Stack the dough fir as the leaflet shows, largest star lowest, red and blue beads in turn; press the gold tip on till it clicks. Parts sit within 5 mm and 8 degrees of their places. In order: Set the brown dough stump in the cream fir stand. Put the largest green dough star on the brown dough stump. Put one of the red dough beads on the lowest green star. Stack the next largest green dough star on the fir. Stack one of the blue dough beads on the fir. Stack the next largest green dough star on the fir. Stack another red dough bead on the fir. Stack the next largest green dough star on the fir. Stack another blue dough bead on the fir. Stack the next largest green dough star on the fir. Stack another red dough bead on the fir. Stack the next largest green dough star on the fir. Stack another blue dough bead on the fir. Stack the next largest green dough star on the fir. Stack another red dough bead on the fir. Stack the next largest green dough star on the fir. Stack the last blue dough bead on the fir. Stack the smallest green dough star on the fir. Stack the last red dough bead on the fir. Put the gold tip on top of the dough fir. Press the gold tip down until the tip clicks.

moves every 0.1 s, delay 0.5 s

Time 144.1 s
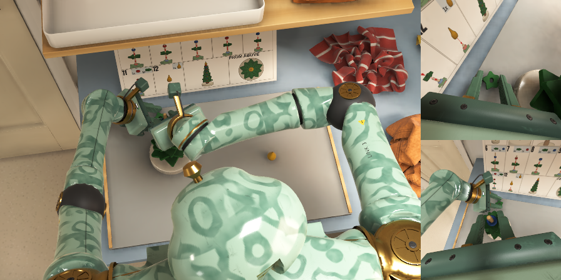C566 R476778383465577554584500555027e566725364 L470825409559576528543500410032e439758326

hold
R505495493
R510491485
R520496477 L500500500500500500508
R529505472
R536516473
R540524475500501500500e530514494 L500499499
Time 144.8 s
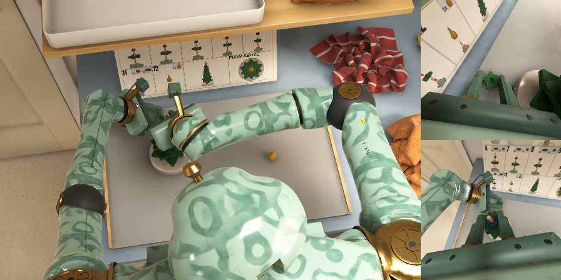C566 R476778383465577554584500555027e566725364 L470825409559576528543500410031e439758326

R542528478e532515492
R542529480500502499500e535517490
R543531481499502499500e534519486
R543532482500502500500e535517484
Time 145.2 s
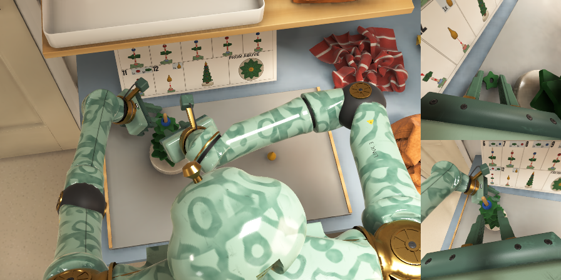C566 R484777374465577554584500555027e573725365 L470825409559575528543500410030e440757326

R542532484500503500500e534515482
R542532484500503500500e533513481
R541533485500504500500e531511480
R539534487500504500500e528510480
